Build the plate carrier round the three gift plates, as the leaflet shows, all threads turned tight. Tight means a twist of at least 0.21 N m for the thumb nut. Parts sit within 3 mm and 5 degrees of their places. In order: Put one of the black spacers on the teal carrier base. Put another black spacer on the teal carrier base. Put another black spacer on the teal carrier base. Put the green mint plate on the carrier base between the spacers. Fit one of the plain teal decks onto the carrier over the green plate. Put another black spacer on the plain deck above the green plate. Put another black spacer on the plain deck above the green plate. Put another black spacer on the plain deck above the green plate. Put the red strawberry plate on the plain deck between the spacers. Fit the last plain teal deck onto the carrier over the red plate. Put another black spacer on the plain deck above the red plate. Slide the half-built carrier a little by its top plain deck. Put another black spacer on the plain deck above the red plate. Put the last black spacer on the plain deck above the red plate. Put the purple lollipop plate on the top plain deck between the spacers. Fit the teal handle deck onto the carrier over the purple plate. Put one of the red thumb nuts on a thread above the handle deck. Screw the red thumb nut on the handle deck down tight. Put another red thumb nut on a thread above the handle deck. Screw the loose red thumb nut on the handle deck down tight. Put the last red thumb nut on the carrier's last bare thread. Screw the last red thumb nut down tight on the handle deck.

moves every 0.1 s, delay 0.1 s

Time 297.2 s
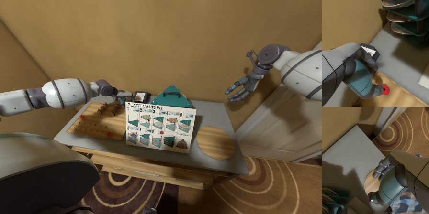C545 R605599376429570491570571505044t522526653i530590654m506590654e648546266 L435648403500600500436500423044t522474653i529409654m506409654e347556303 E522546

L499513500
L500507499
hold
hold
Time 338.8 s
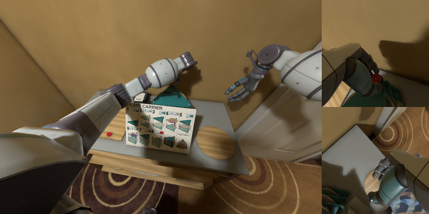C545 R605599376429570491570571504044t522526653i530590654m506590654e648546266 L524614434500600501563501422025t521468653i530421655m506423654e444582352 E522546

L501500500500515500500t501485497i499510498m500505499
L500500500500521500500t502483496i499511497m500505498
L500500500500523499500t501481495i499514496m500506498
L500500500500523499500t500479494i500516495e472497498
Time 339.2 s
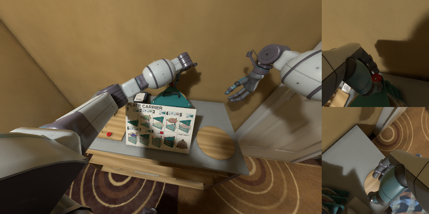C545 R605599376429570491570571505044t522526653i530590654m506590654e648546266 L524614434499600501547501412022t523466653i529421655m506425654e439582352 E522546

L501500500500523499500t499477493i500518494m501506498
L501500500499523499500
L500500499499524499500
L500500499500524499500
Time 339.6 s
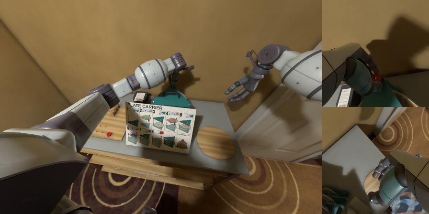C545 R605599376429570491570571504044t522526653i530590654m506590654e648546266 L524614434500600501515501401021t523465653i530422655m506426654e428581351 E522546

L501500499500523499500
L500500499499523499500e481494497
L500500499499523499500
L500500499500523499500t496477493
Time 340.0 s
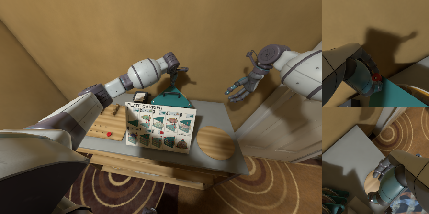C545 R605599376429570491570571504044t522526653i530590654m506590654e648546266 L524614434500600501480501402021t525465653i530421655m506426654e420580350 E522546

L501500498500524499500
L500500498499520499500
L500500499499514499500
L501500499500510499500t494479493
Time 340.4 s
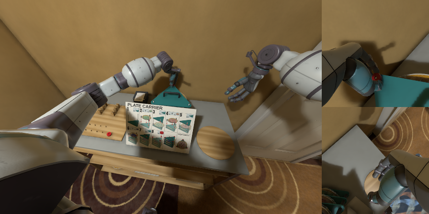C545 R605599376429570491570571504044t522526653i530590654m506590654e648546266 L524615434500600501449501414019t525463653i530421655m506427654e415578349 E522546

L501500499500508500500
L501500499499508500500
L501500499499508500500t493479493
L500500499500509500500
